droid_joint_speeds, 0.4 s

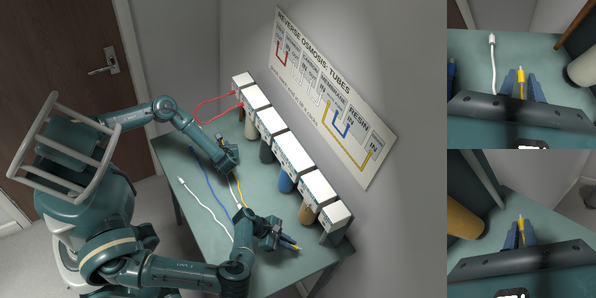R joints 96 38 -126 98 -147 79 123, 583 -313 52, 63 -53 -56, -65 -76 0, 12. L joints 86 6 -123 68 -121 98 139, 566 200 16, 29 78 -55, 94 -35 0, 27. Torso joints 395. Base. Camera 146 -666 1339, 26 52 -82, 90 -44 0

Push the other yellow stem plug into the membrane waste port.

[0.00, 0.00, 0.00, 0.00, 0.00, 0.00, 0.00, 1.00, 0.00, 0.00, 0.00, -0.01, 0.00, 0.00, -0.01, 1.00, 0.000, 0.000, 0.000, 0.000]
